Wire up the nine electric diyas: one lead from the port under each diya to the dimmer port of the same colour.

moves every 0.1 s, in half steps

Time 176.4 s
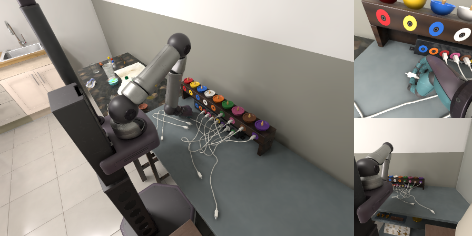C540 R485700490481589541591500542001t518535606i518559608m507544573r490540565l479539559e492571450

R499498499t503524484i505477483
R500492497m500500497r500500497l501501497
R499478499500502500500t503524484m500500497r500500497l501501498
R497458500501508499500i505476482m500500497r500500497l501501498
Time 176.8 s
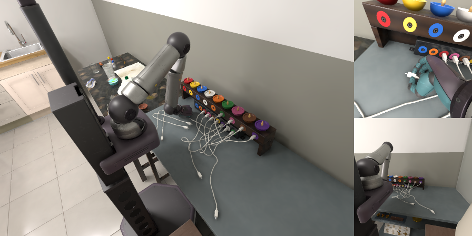C540 R485698490481589541591500542001t518535606i519559608m507544569r490540561l479540555e492570449

R493440507501520499500t503524483m500500497r500500497l500500498
R488428517501538499500
R479426528501554501500m500500497r500501497l500500498
R471428536501568501500e404438530
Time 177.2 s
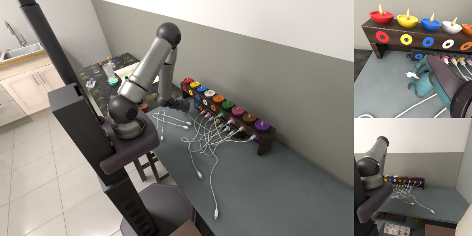C540 R483687494491589545598500521001t518535607i518558609m507544566r491541558l479540553e483560451

R465434542500576500500m500500497l500501498e403450534
R462440544500580500500r499501499
R462446544500582500500
R461454546500584500500m500501499r499501499
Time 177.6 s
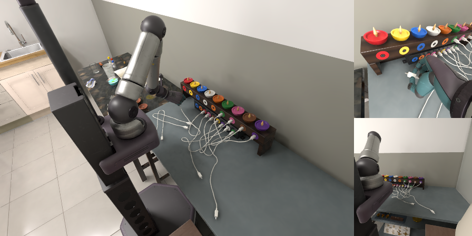C540 R479677501511588545597499477001t518535607i518558609m507544564r490541557l478541551e468553456

R461460546500584500500
R461468546499584501500
R463476546500580503500r500501499
R471484544500576503500
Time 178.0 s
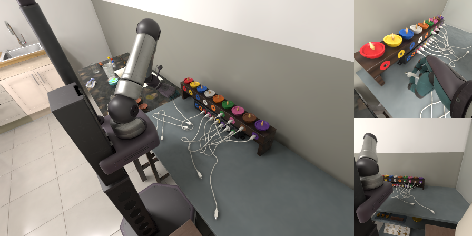C540 R474672509530588536577500436001t518535607i518558609m507545563r490542556l478541551e462556462

R486494543500566500500
R507502545500550500500
R527510543500532500500
R541512538
